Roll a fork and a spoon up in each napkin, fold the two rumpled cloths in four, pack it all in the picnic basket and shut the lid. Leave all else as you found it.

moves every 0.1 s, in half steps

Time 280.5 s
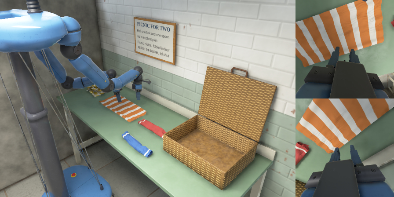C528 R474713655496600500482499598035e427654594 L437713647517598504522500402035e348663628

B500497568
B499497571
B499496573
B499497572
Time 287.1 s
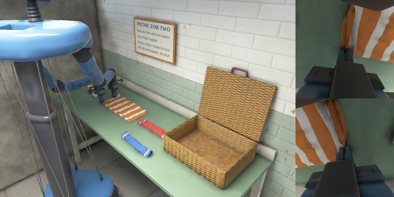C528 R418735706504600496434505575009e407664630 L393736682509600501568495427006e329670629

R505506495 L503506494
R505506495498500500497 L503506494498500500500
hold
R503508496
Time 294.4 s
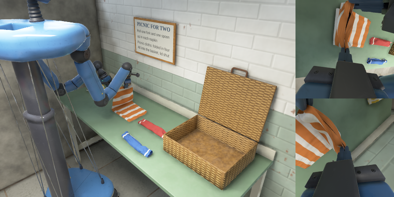C528 R449695673486588545469453583003e416678587 L424695649539592493564468430002e336674622

R465500531500490500500 L474500525500490500500 B499500477
R465498533500492500500 L472500526500490500500 B499500477
R465498533502492500500 L472500524500492500500 B500500476
R465500533500490500500 L472498524500492500500 B500500476
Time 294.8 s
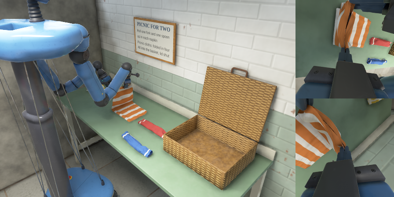C528 R449695673486588546469453582003e417677585 L424695649539592493564467430002e336675623

R465500535500490500500 L474500526500490502500 B500500476
R465498535502490500500 L474500528500490500500 B500500477
R465498533502490500500 L474500526500490500500 B500500476
R465500533500492500500 L472500524500490500500 B500500476
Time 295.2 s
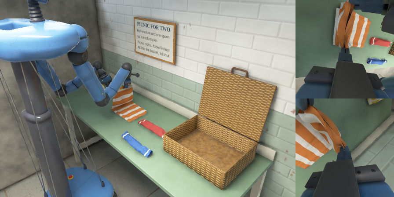C528 R449695673486588545469453582003e418676584 L424695649539592493564468431002e336676625

R465498533500492500500 L472498524500490500500 B500501477
R467498532500490500500 L474498525500492500500 B500501478
R467500532500490502500 L474500525500492500500 B500500478
R467500532500492502500 L474502525500492500500 B500500478
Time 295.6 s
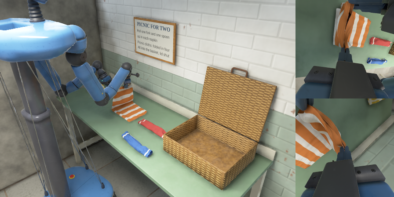C528 R449695673486588545469453583003e418674584 L424695649539592493564468431002e336678625

R469498530502492500500 L476500523500492500500 B500500479
R472498528502492500500 L479498521500492500500 B500500479
R472498526500494500500 L479498521500492500500 B500500480
R474500526500494500500 L479500519500492500500 B500500482
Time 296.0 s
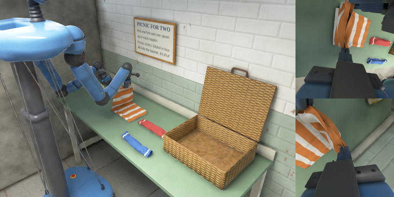C528 R449695673486588545469453583003e418673583 L425695649539592493564468430002e337678626

R474500525500492500500 L479500519500492500500 B500500483
R476500523500494500500 L481500517500494500500 B500500484
R479498521502494500500 L484500516500494500500 B500500485
R481498519502494500500 L486500514500494500500 B500500486
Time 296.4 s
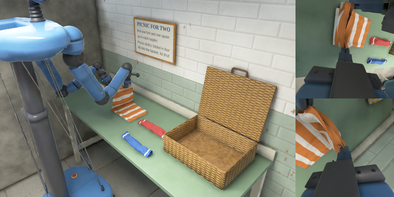C528 R449695673486588545469453582003e419672582 L425695649539592493564468431002e337679627

R481500517500496500500 L486498514500496500500 B500500487
R484500516500496500500 L486498512500496500500 B499500489
R486498514 L488500510500496500500 B499500491
R486498510500498500500 L491500509500496500500 B500500492
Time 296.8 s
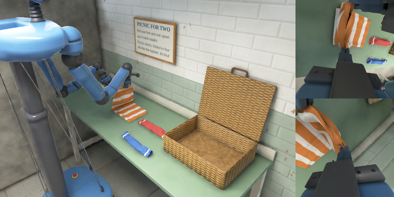C528 R449695672486588545469453583003e418671581 L425695649539592493564468430002e337680627

R489498508500498500500 L493500507 B501500493
R495500507500498500500 L495500505500498500500 B500500495
R497500506 L497500504 B500500497
L498498502
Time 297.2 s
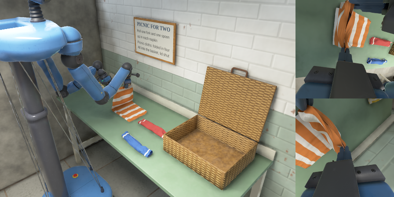C528 R449695672486588545469453583003e418671581 L425695649539592493564468430002e337680627

R498498500 L498498500
hold
hold
hold
R503500496 L503500496
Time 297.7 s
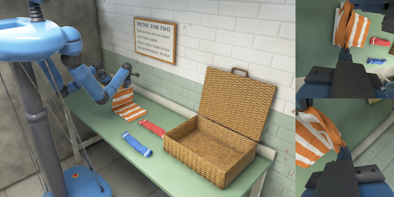C528 R449695673487588545469453583003e418671581 L425695649539592493564468430002e337680627

R507502491 L507502493498500500500
R512504486498498498500 L512504486496502501500
R517506478496496497500 L517506480494502501500
R522508473496496497500 L522508475494502501500
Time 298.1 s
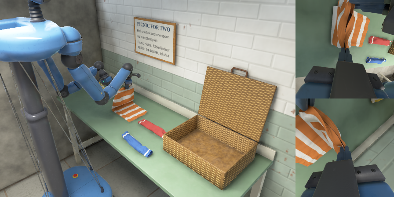C528 R451696670487589544468454583003e419671580 L427696647538592491564467431002e339679627

R525510469496498497500 L527508470494502501500
R525510467495498495500 L527508468492502501500
R525510467495496495500 L527510470492504501500
R527510468496496497500 L527510470492504501500
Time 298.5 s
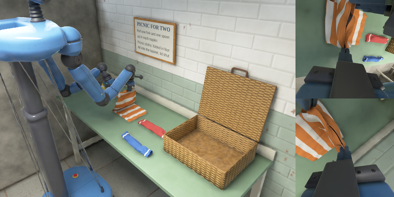C528 R457698662489591540464458584003e420672578 L433698639536592484563463431002e343678627

R527510470496496497500 L527508470492502501500
R525512469494496497500 L526512472492502501500
R524516471494496497500 L524516473494502501500
R522520475494496497500 L522518475
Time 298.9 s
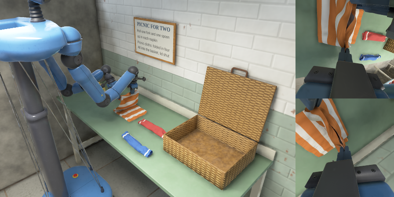C528 R463701656489592537461462584003e422672575 L439701633535591478562460432002e347677627

R520524477494496499500 L520522475498500500500
R520528477 L519528479
R519530479496498501500 L519530481500500502500
R517530480494496501500 L517530480502500502500
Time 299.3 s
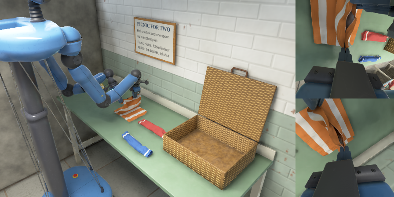C528 R467707651488593534459465584003e423673574 L443707629535591478562460433002e349677626

R519530481494496501500 L517530478
R519530481494496501500 L517530478502500500500
R517530480 L517530480
R517530480496498501500 L517530482502500500500
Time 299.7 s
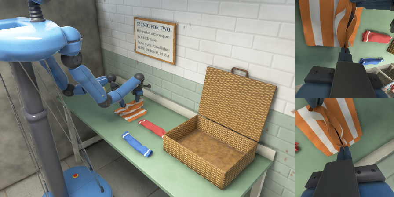C528 R472714646486595529456468584003e425672573 L448714623533592479563462432002e351676624

R515532480494498501500 L517532482
R515532482494498501500 L515534482
R514536484492498501500 L514534484502500502500
R514536484492498501500 L514534484
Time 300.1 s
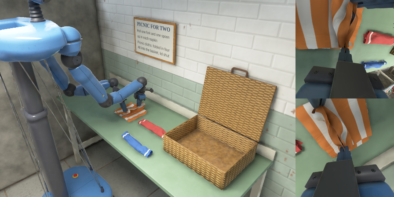C528 R475721643485596524456471585003e427671573 L451721620533592480563463432002e353675623

R512534486494498499500 L512534486502500500500
R512530488494498499500 L510530487502500500500
R510524489 L510524489
R505516493496500501500 L505516493502500502500
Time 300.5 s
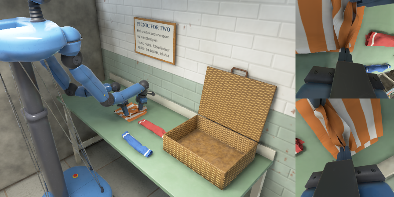C528 R478728640484597519454475585003e428670574 L454728617531593481563465431002e356674622

R503512494 L503510496
hold
L500502500
hold
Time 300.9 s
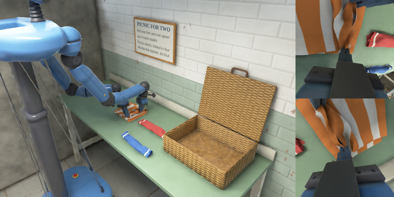C528 R479731639483597518454476586003e429670574 L455730616531594482564466431002e357674622

hold
R500498502 L496498499
R498498502 L494498497
R495498503 L488498496
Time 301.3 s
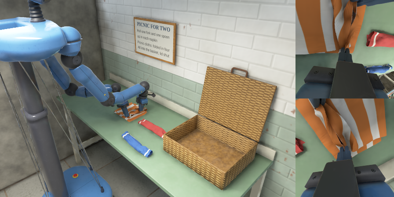C528 R478730639483597518454476586003e429670574 L454730616531593482564466431002e356674622

R495496505 L484496496
R495496505 L485496494
R497496506 L487496494
R497496504 L487498494
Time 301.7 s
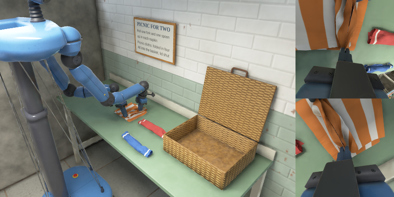C528 R477730640483597518454477586003e429670575 L451729615531593483564466431002e353675621

R499496504 L489500494
hold
hold
hold
R500500500500500500500 L500500500500500500500
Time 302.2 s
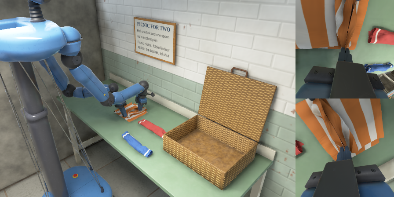C528 R477730640483597517454477586003e429670575 L450729615531593483564466431002e352676621

hold
hold
hold
R500500500 L500500500500500500500
hold
hold
R500498500
hold
R500500500
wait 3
R500500500500500500517 L500500500500500500518
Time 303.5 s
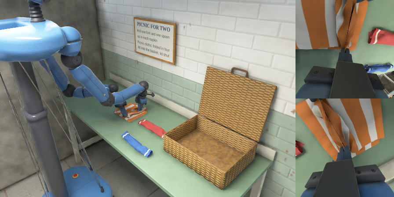C528 R476730640483597517454477586003e428670575 L451729615532593483564466431002e352676621

hold
hold
hold
hold
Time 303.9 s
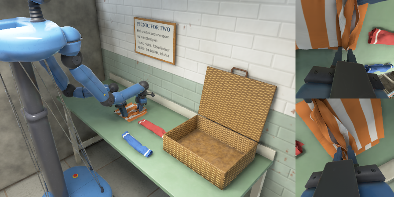C528 R477730640483597517454477586020e429670575 L451729615532593483564466431020e352676621

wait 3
R502494502500500498500 L496496497
R505488505501500496500 L493492495498502502500
R504484503 L491488495497502504500
R502482498498500498500 L492482499
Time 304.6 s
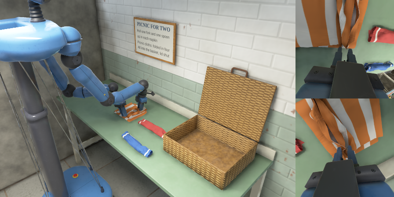C528 R477728640484597518454477586020e428670575 L449728615530594482564466431020e352676621

R504480499499500496500 L490476503502502502500
R502478500497500495503 L483474508503502505503
R499478504497502495500 L476474515505500505500
R499482506497504495505 L469474522505500507505
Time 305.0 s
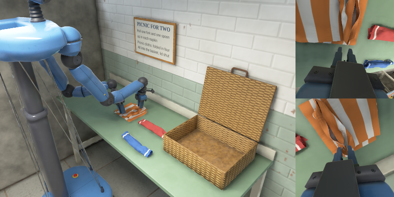C528 R478724640487598516454480586020e428670575 L447723616528595483564469429020e350676621

R497486508495504495500 L459472530507500507500
R494490511493504495507 L452472537511500508508
R492492513493506495500 L448474539511500508500
R492492513493506495503 L448472541511500508503
